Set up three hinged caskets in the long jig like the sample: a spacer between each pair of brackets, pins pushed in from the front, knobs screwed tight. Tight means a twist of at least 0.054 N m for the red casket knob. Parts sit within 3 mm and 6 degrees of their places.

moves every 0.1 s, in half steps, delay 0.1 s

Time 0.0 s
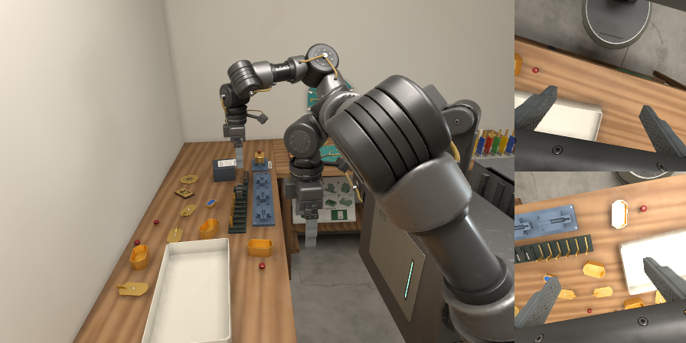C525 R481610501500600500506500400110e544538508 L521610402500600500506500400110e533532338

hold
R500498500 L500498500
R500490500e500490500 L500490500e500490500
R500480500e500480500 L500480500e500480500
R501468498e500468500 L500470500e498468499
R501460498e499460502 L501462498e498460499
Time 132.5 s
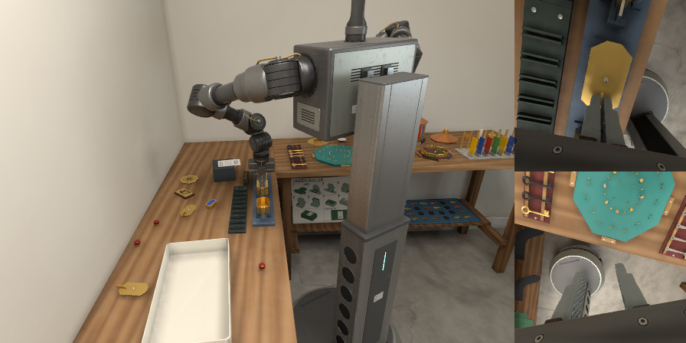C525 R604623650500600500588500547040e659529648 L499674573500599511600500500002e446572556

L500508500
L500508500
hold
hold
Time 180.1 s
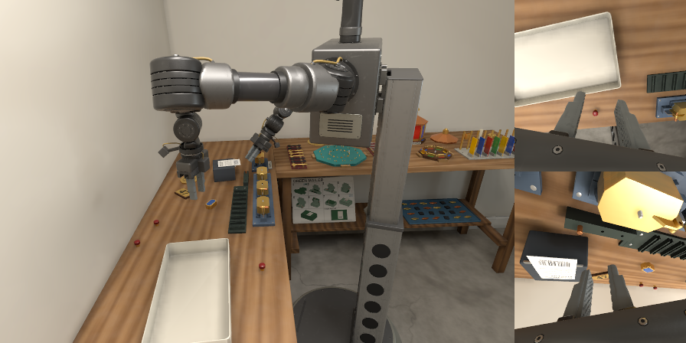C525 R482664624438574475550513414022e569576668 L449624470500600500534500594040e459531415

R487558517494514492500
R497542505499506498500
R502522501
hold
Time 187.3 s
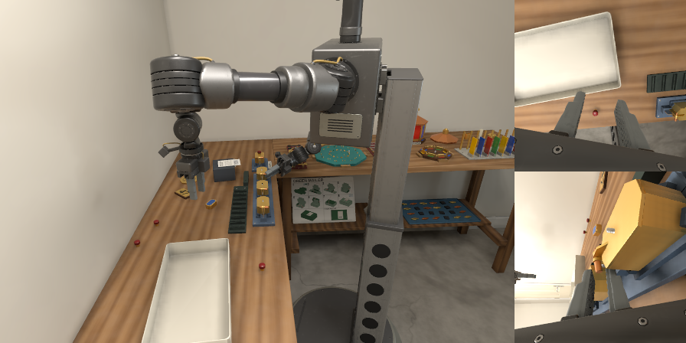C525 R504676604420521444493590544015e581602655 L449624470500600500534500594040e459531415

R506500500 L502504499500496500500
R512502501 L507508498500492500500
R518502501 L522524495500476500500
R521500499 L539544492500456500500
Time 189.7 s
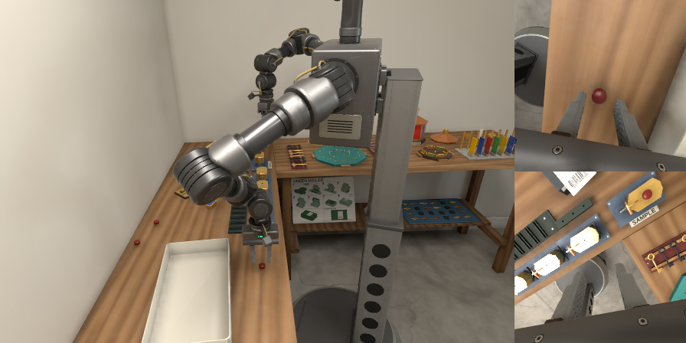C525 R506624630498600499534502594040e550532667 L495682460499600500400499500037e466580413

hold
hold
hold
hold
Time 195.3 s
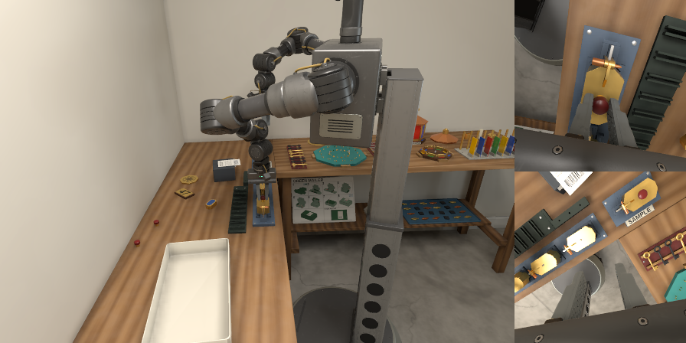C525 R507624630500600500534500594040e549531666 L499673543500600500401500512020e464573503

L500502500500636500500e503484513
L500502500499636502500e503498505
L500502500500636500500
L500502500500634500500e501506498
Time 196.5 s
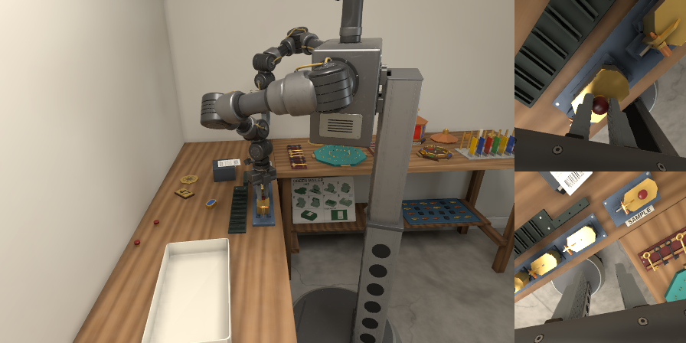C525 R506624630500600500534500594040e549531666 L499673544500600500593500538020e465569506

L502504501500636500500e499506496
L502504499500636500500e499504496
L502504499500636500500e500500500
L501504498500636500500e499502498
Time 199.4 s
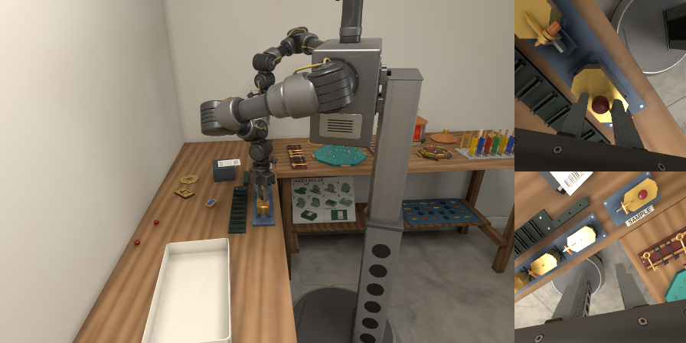C525 R506624630500600500534500594040e549531666 L499673543500600500571500429031e465574503

L500500500500370500500
L501500498500370500500e502510494
L500500500499368502500
L500498500499368502500e500492506
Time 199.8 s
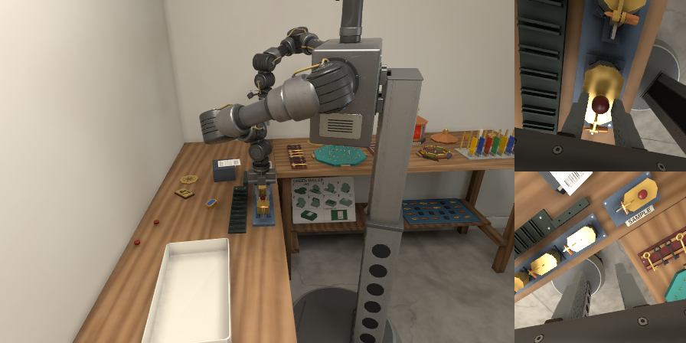C525 R506624630500600500534500594040e549531666 L499673543500600500600500507031e465580499

L502500501500368500500e502504501
L500500500500370500500e499494504
L501502498500368500500e501504498
L501500498500368500500e499494504
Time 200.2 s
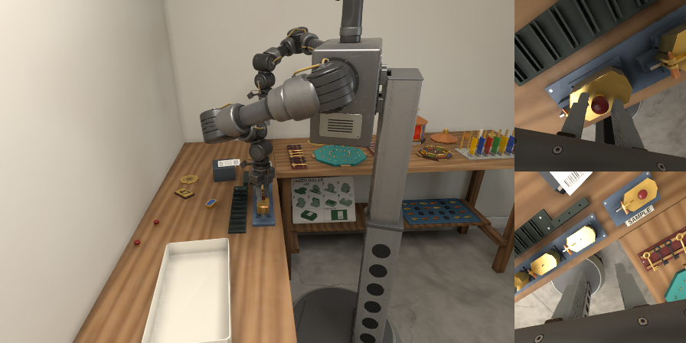C525 R506624630500600500534500594040e549531666 L499673543500600500569500573031e465579500

L500500500500368500500
L500500500500368500500e499494504
L500500500500368500500
L500498500500368500500e499492504
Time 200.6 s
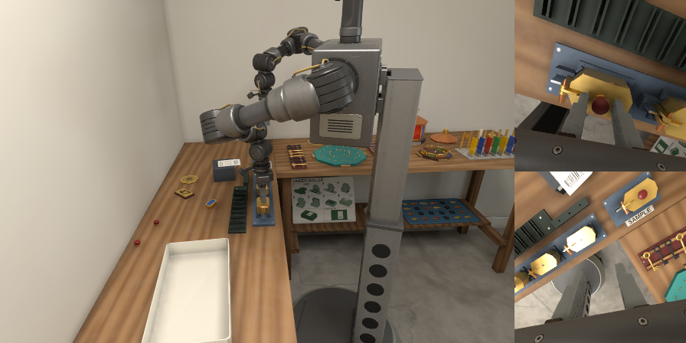C525 R506624630500600500534500594040e549531666 L499674543500600500490500599031e465580499

L502500499500366500500
L500498500500368500500e499494504
L501500498500368500500e501504498
L498500501500368500500e499492504
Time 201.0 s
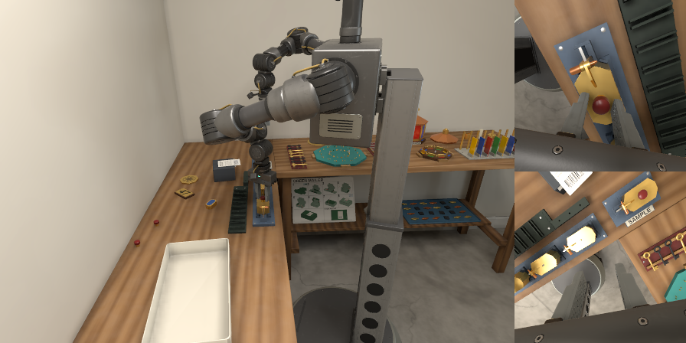C525 R506624630500600500534500594040e549531666 L499673543500600500413500549031e465580499

L500500500500368500500e501504498
L500500500500368500500e500500500
L502500499500380500500e500500500
L500500500500410500500
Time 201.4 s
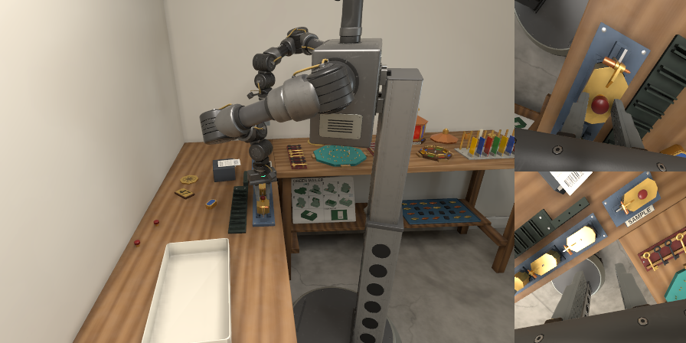C525 R506624630500600500534500594040e549531666 L499673543500600500406500467031e465580499

L500500500500444500487
L500500500500474500500
hold
hold
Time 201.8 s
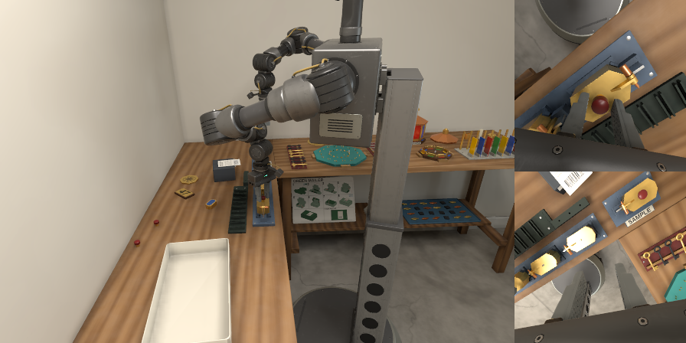C525 R506624630500600500534500594040e549531666 L499673543500600500423500437031e465580499

hold
hold
hold
hold
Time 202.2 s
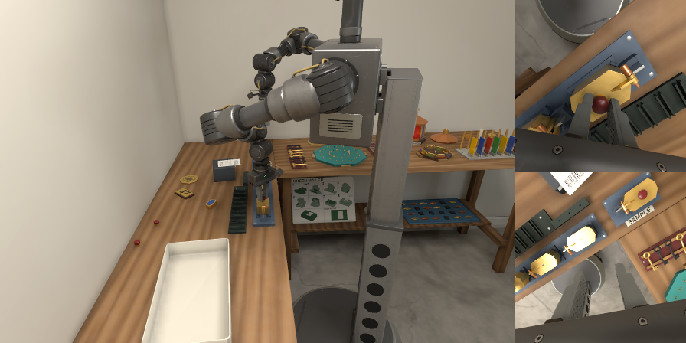C525 R506624630500600500534500594040e549531666 L499673543500600500423500436021e465581499

L500500500500516500500
L500500500500560500500
L500500500500600500500e496472515
L500500500500622500500
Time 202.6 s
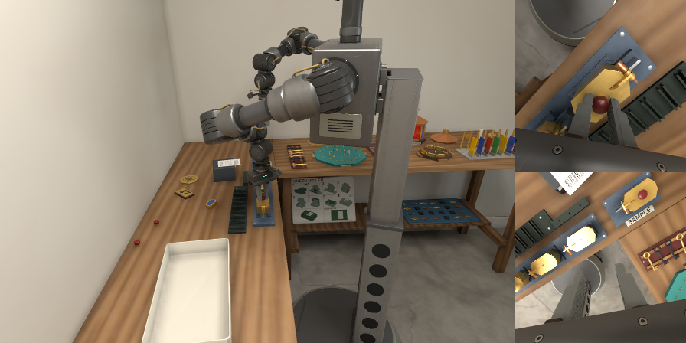C525 R506624630500600500534500594040e549531666 L499673543500600500411500455021e465580499

L501502498500628500500
L501502498500628500500e499466520
L501502498500626500500
L501502498500626500500
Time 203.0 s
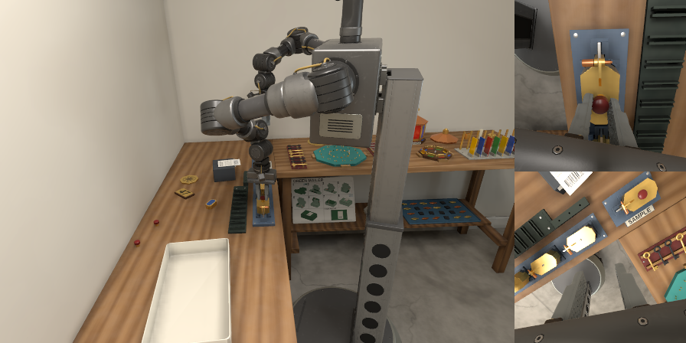C525 R506624630500600500534500594040e549531666 L499673543500600500406500535021e465574503

L500502500500628500500e503484513
L500502500500628500500e502494507
L500502500499628502500e501500502
L500502500499628502500e501506498
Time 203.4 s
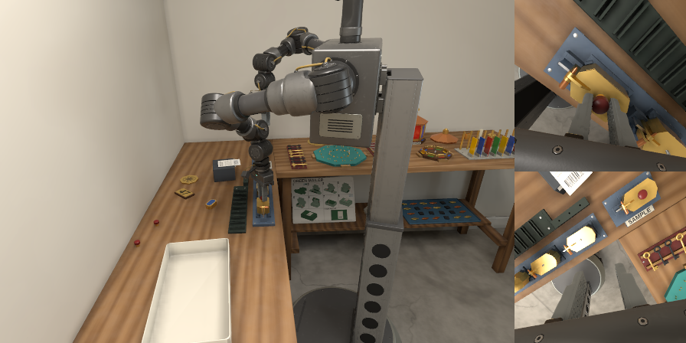C525 R506624630500600500534500594040e549531666 L499673543500600500462500593021e465569506

L500502500500626500500e502504501
L500502500500626500500e500500500
L500502500500628500500e500500500
L500502500500628500500e500502500
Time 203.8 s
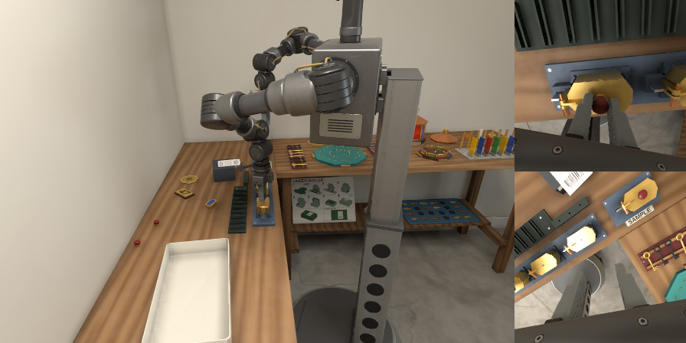C525 R506624630500600500534500594040e549531666 L499673543500600500532500595021e465569506

L500502500500626500500e500500500
L500502500500626500500e499506496
L500502500500628500500
L500502500500628500500e501504498
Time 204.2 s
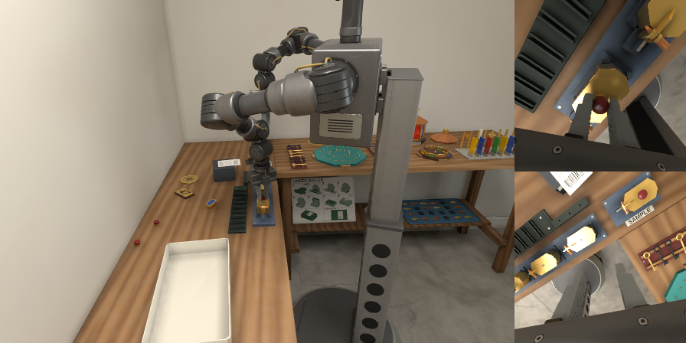C525 R506624630500600500534500594040e549531666 L499673543500600500592500540021e465569506

L500502500500628500500e500500500
L500502500500626500500e500510494
L500502500500628500500
L500502500500628500500e501504498
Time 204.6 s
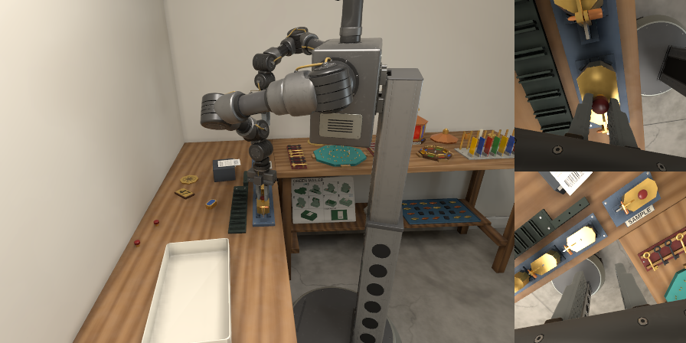C525 R506624630500600500534500594040e549531666 L499674543500600500587500450021e465569506

L500502500500628500500
L500502500500626500500e499506496
L500502500500628500500
L500502500500628500500
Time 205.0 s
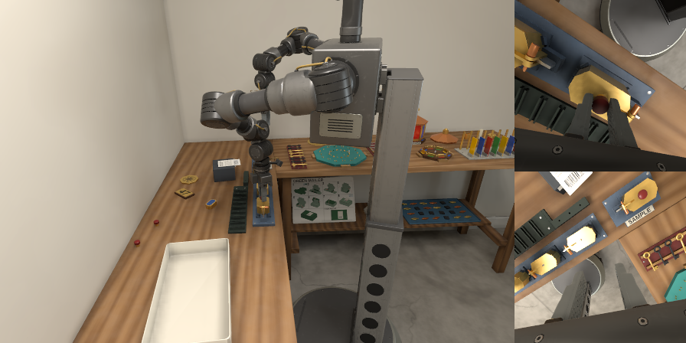C525 R506624630500600500534500594040e549531666 L499674543500600500522500402021e465568507

L500502500500610500500
L500502500500568500500
hold
hold
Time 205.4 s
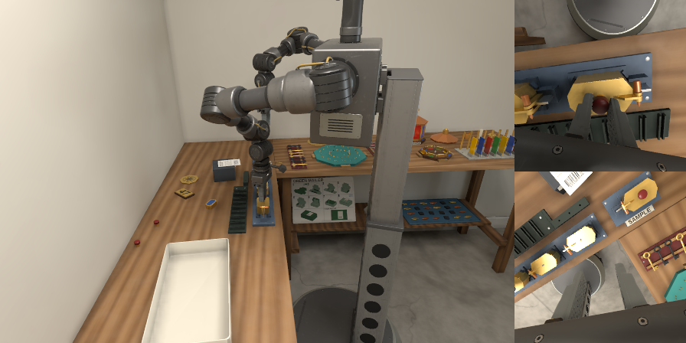C525 R507624630500600500534500594040e549531666 L499674543500600500464500407021e466565509

hold
L500500500500500500500
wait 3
L500500500500498500510
hold
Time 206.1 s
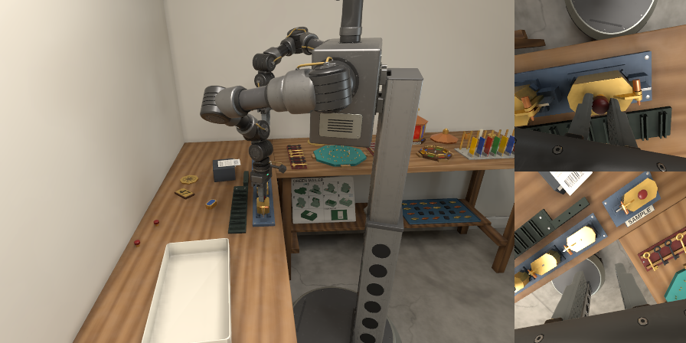C525 R506624630500600500534500594040e549531666 L499674543500600500461500408021e466565509

L500500500500500500500
hold
L500500500500488500500
L501500498500446500500
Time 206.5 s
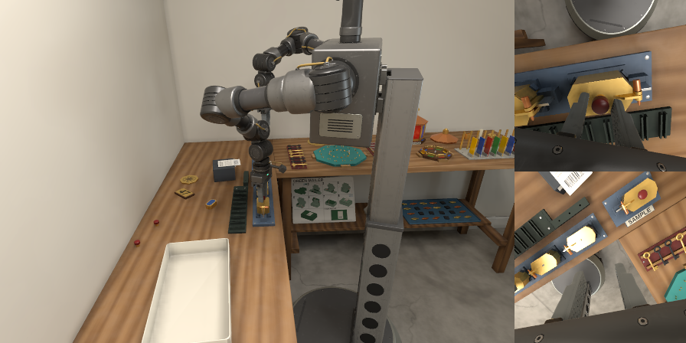C525 R506624630500600500534500594040e549531666 L499674543500600500461500408031e466565509

L501500498500402500500
L501500498500374500500
L500500500500366500500
L500500500500364500500
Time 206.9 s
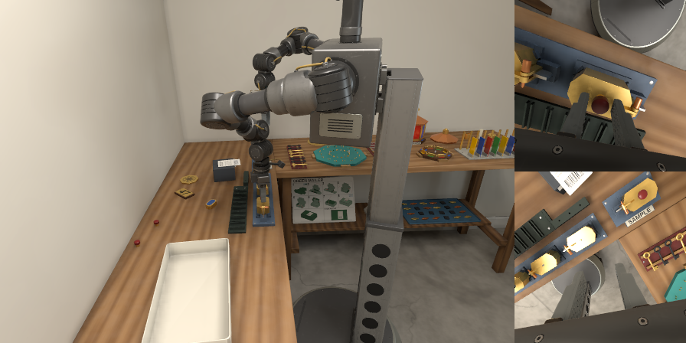C525 R506624630500600500534500594040e549531666 L499674543500600500522500402031e465569506

L500500500500366500500
L500500500500366500500
L500502500500366500500
L500502500499366502500
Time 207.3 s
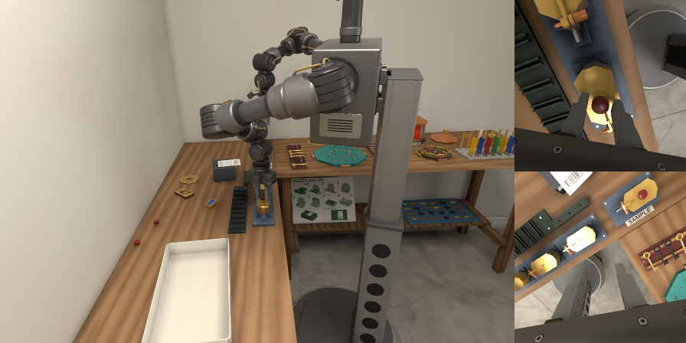C525 R506624630500600500534500594040e549531666 L499674543500600500589500455031e465576501

L501500498499368502500e502512494
L502500499500366500500e501504498
L500498500502366501500e499492504
L500500500500366500500e500500500
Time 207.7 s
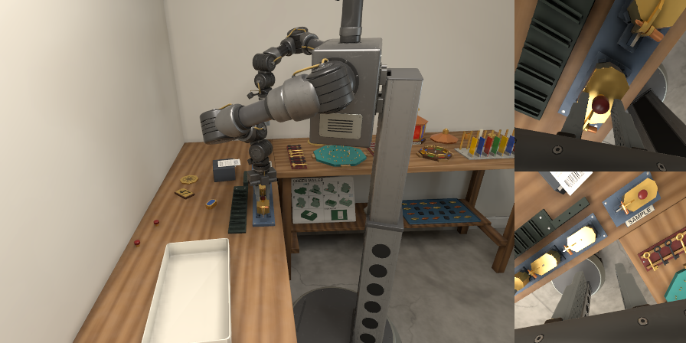C525 R506624630500600500534500594040e549531666 L499674543500600500593500538031e465580499

L500500500500364500500e501496504
L500500500500366500500e502502501
L500500500500366500500e499496502
L500500500500366500500e500502500
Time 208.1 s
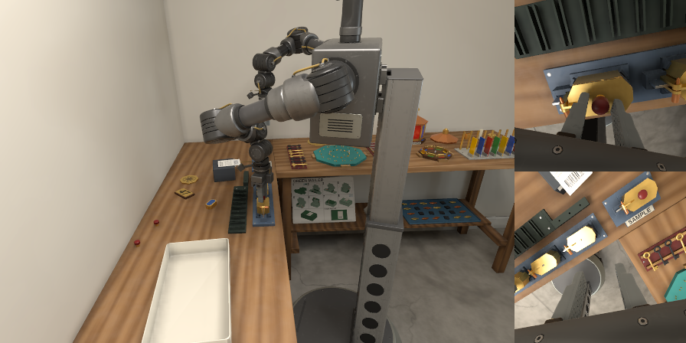C525 R506624630500600500534500594040e549531666 L499674543500600500530500595031e465579500

L500500500500366500500e499498502
L502500501500366500500e501504498
L500500500500366500500e499496502
L501500498500366500500e501504498
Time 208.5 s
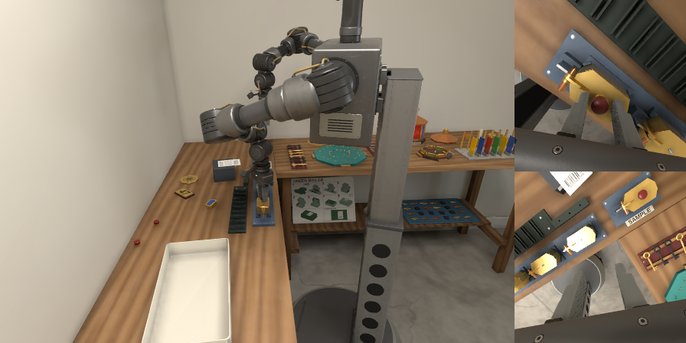C525 R506624630500600500534500594040e549531666 L499674543500600500447500585031e465579500

L500498500500368500500e500498500
L502500499500366500500e501504498
L500500500500366500500e499498502
L500500500500366500500
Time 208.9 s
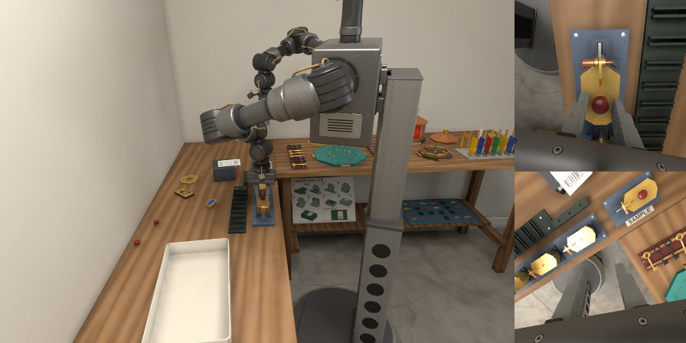C525 R506624630500600500534500594040e549531666 L499674543500600500403500524031e465580499

L498498499500374500500e503514490
L501500498500402500500e500506494
L501500498500436500487e497490503
L500500500500468500500
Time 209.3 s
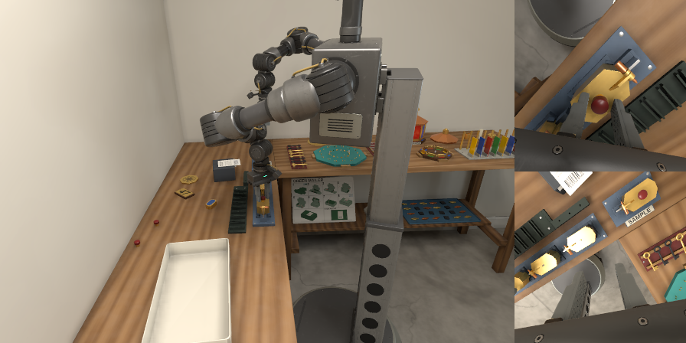C525 R506624630500600500534500594040e549531666 L499674543500600500417500444031e465581498

hold
hold
L500500500500512500500
L500500500500552500500
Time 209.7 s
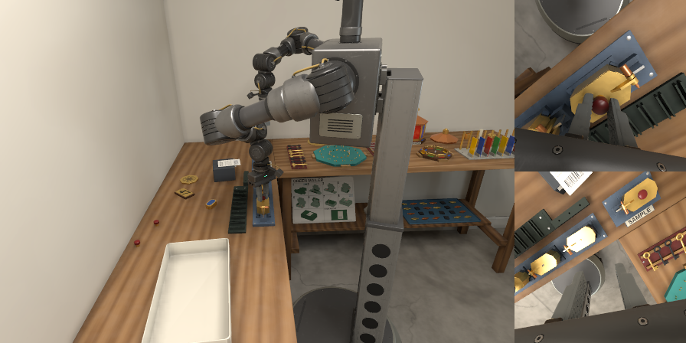C525 R506624630500600500534500594040e549531666 L499674543500600500423500437021e465580499

L500500500500594500497e496474514
L500502500500620500497
L502502501500626500497
L502502501500628500500e499468520
